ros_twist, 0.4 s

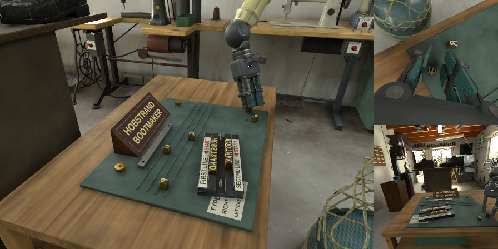R 567 -100 56, -34 37 -87, 74 67 0, 29. Base. Camera 585 729 432, 22 -84 -50, -97 -25 0

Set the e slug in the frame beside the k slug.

twist: {linear: {x: -0.002, y: 0.001, z: -0.009}, angular: {x: 0.00, y: 0.00, z: 0.00}}
gripper: {position: 0.029}
cmd_vel: {linear: {x: 0.000, y: 0.000}, angular: {z: 0.000}}
